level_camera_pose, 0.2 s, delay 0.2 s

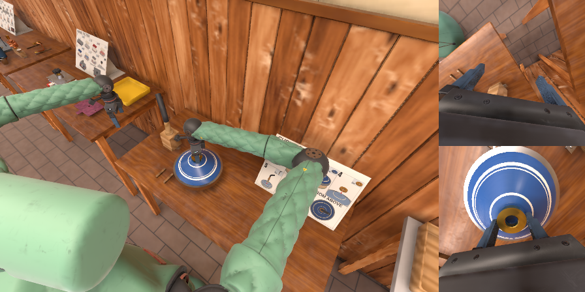R -121 882 677, 0 100 0, -15 0 99, 58. L -544 781 864, 0 100 0, -14 0 99, 110. Base. Camera 1015, -1 76 65, 100 1 0
R470720419500600500485500599058 L364695466500600500486500599110 B500500500

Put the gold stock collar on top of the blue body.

R470721419500600500485500599075
